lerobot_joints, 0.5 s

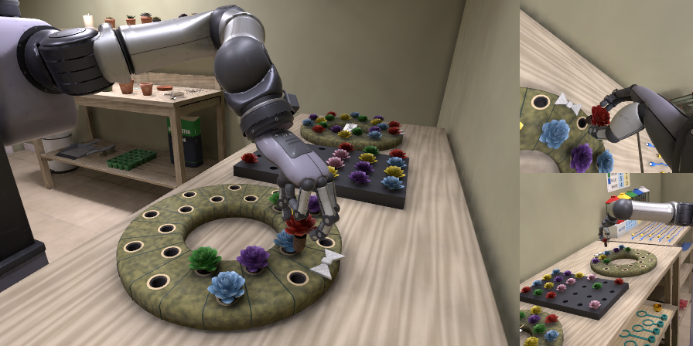R joints 106 39 -94 115 110 -53 -51, -13 -606 972, 0 0 -100, -42 -91 0, 37, tips 12 14 104, 20 62 105, 5 64 105, -8 35 50. Torso joints 769. Base. Camera -339 -690 1177, 84 37 -39, 40 -91 1
{"j1.pos": 106.0, "j2.pos": 39.0, "j3.pos": -94.3, "j4.pos": 115.2, "j5.pos": 110.2, "j6.pos": -52.9, "j7.pos": -51.4, "grip.pos": 46, "thumb_x.pos": 12.2, "thumb_y.pos": 13.6, "thumb_z.pos": 104.2, "index_x.pos": 19.8, "index_y.pos": 62.2, "index_z.pos": 105.1, "middle_x.pos": 5.5, "middle_y.pos": 63.7, "middle_z.pos": 104.6, "ring_x.pos": -8.2, "ring_y.pos": 34.7, "ring_z.pos": 50.1, "t1.pos": 768.7, "forward.pos": 0.0, "left.pos": 0.0, "turn_left.pos": 0.0}

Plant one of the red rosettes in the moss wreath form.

{"j1.pos": 105.7, "j2.pos": 40.2, "j3.pos": -93.6, "j4.pos": 114.4, "j5.pos": 109.6, "j6.pos": -51.0, "j7.pos": -48.9, "grip.pos": 28, "thumb_x.pos": 12.5, "thumb_y.pos": 18.8, "thumb_z.pos": 103.6, "index_x.pos": 20.1, "index_y.pos": 58.9, "index_z.pos": 105.1, "middle_x.pos": 5.4, "middle_y.pos": 63.1, "middle_z.pos": 104.7, "ring_x.pos": -8.2, "ring_y.pos": 34.7, "ring_z.pos": 50.2, "t1.pos": 768.6, "forward.pos": 0.1, "left.pos": 0.0, "turn_left.pos": 0.0}
